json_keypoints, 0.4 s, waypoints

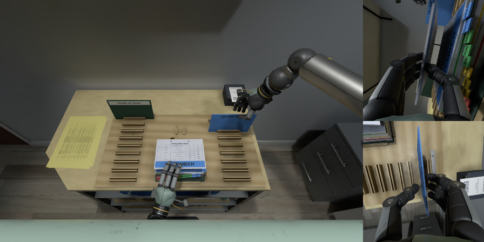R 603 -270 179, 11 30 -95, 99 -3 11, 17, tips 0 -18 145, 23 16 146, 0 17 147, -23 16 146. L 370 29 117, 95 -28 13, 11 -9 -99, 0, tips 0 9 144, 23 -6 147, 0 -6 146, -23 -7 146. Base. Head 0 55. Camera 126 -2 794, 57 0 -82, 0 -100 0
{"right": {"points": [589.0, -305.7, 292.6, 584.1, -269.6, 176.7, 621.0, -270.8, 180.8], "thumb": [0.0, -18.2, 144.8], "index": [23.0, 15.8, 146.1], "middle": [0.0, 16.6, 147.0], "ring": [-23.0, 15.8, 146.3]}, "left": {"points": [256.3, 62.7, 100.7, 371.3, 27.6, 106.8, 369.1, 29.5, 126.5], "thumb": [0.0, 8.5, 143.7], "index": [23.0, -5.6, 146.9], "middle": [0.0, -6.2, 146.4], "ring": [-23.0, -6.8, 146.0]}, "base": [0.0, 0.0, 0.000], "head": [0.001, 0.959]}

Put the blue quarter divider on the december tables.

{"right": {"points": [588.8, -305.5, 292.7, 583.9, -269.5, 176.9, 620.7, -270.7, 180.9], "index": [23.0, 15.0, 146.0], "middle": [0.0, 16.4, 147.1], "ring": [-23.0, 15.3, 146.2]}, "left": {"points": [256.2, 62.8, 97.8, 371.2, 27.8, 103.9, 369.0, 29.7, 123.7], "thumb": [0.0, -19.6, 125.7], "index": [23.0, 13.7, 136.8], "middle": [0.0, 12.7, 136.5], "ring": [-23.0, 10.8, 136.4]}}
